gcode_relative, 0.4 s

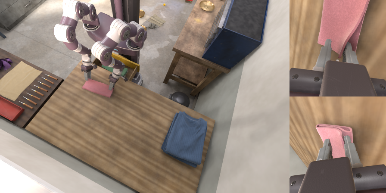R 381 -107 847, 57 15 -81, -81 -6 -59, 29. L 365 114 842, 59 -14 -80, -81 -14 -57, 28. Base. Camera 705 518 1884, -35 -10 -93, -43 90 7

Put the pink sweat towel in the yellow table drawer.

T1 G91 G1 X-11.4 Y-0.6 Z24.9 A-2.9 B11.8 C-0.3 S28.6
T2 G91 G1 X-11.3 Y-1.4 Z25.4 A2.8 B11.8 C-0.1 S27.8
